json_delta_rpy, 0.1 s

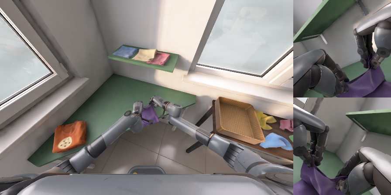R 590 -34 885, 32 47 -82, 69 48 54, 0, tips 16 37 123, 24 49 125, 6 49 125, -13 48 121. L 559 41 886, 57 -8 -82, -82 -9 -56, 0, tips 15 -38 124, 24 -50 125, 6 -51 126, -13 -47 121. Base. Head 0 50. Camera 127 0 1522, 64 0 -77, 0 -100 0

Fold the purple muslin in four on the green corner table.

{"right": {"position": {"x": -8.0, "y": -2.5, "z": -4.0}, "rotation": {"roll": 0.7, "pitch": -1.0, "yaw": 0.0}}, "left": {"position": {"x": -7.5, "y": -2.6, "z": -4.2}, "rotation": {"roll": 0.5, "pitch": -1.0, "yaw": 0.0}}}
